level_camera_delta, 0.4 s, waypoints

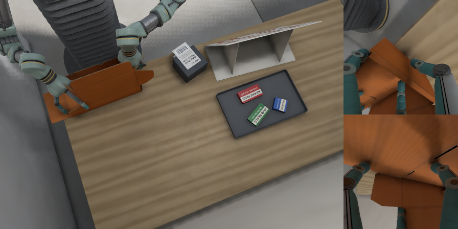R -379 1116 362, 50 78 -37, 83 -31 46, 133, tips 0 -75 146, 64 37 147, -64 38 147. L -154 1101 511, -6 100 -7, 99 7 12, 82, tips 0 30 147, 65 -40 146, -36 -20 147. Base. Camera 1956, 2 96 27, 100 -2 0

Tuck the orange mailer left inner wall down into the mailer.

R500521503500500500507t500497500i511491498m500502499 L498529508508498493490t500493500i495502502m502502500 B500500500
